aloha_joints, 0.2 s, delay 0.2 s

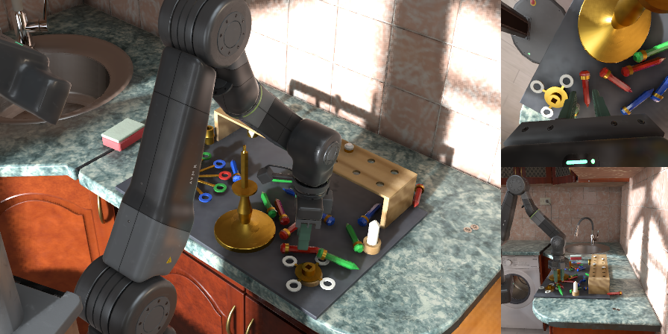R joints 15 35 100 4 46 -128, 446 -162 56, -2 5 -100, 94 35 0, 30. Torso joints 496. Base. Camera -538 -454 996, 74 30 -60, 38 -92 0
[0.265, 0.619, 1.750, 0.064, 0.808, -2.238, 0.27, 0.496, 0.000, 0.000, 0.000]

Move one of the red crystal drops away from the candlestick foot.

[0.259, 0.678, 1.769, 0.070, 0.731, -2.232, 0.27, 0.496, 0.000, 0.000, 0.000]
